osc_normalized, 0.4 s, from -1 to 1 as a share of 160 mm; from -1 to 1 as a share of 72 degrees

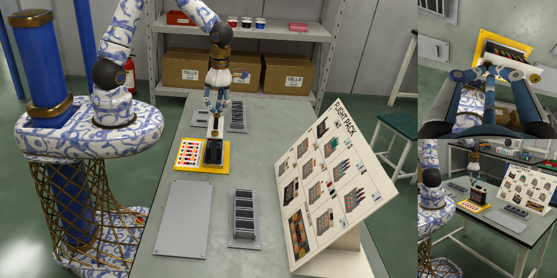R 431 3 160, 0 0 -100, -23 -97 0, 9, tips 0 -11 147, 10 6 147, -9 13 148. Base. Camera 439 -1007 658, -3 85 -53, 100 6 4

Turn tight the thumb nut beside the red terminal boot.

[0.001, -0.008, 0.050, 0.000, 0.000, 0.000, 0.91, 0.000, 0.000, 0.000, 0.000, 0.000, 0.000, 0.000, -0.007, -0.001, 0.000, 0.000, 0.000]
